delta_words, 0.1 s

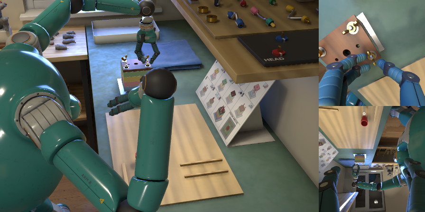R -59 545 911, -25 64 73, -95 1 -32, 126, tips 0 -75 146, 12 74 147, -12 74 147. L -57 724 1589, 0 100 0, 91 0 -42, 17, tips 0 20 145, 12 -19 147, -12 -11 144. Base. Camera 877, 0 52 86, 100 0 0

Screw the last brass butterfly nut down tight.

R right 0t500500500i500500500m500500500 L up 9 tipaway 0 open 5t500501501i500500500m500493502
